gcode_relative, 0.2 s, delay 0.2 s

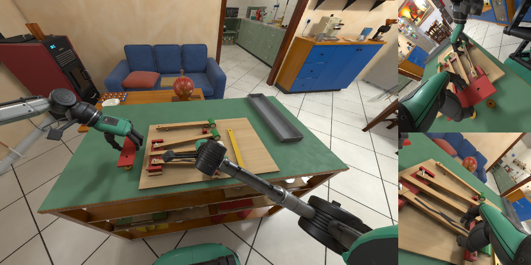R 427 -67 47, 5 -1 -100, 99 -13 5, 31, tips 15 24 124, 24 70 126, 6 69 125, -10 40 66, -21 39 60. L 490 196 91, 0 -2 -100, 0 100 -2, 45, tips 16 -17 124, 24 -77 125, 7 -77 125, -10 -43 56, -22 -42 51. Base. Head -8 37. Camera 147 -12 484, 70 -11 -71, -14 -99 2

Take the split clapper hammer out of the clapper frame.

T1 G91 G1 X-0.7 Y0.3 Z-0.8 A0.0 B0.0 C0.0 S30.9
T2 G91 G1 X0.0 Y0.0 Z0.0 A0.0 B0.0 C0.0 S30.8
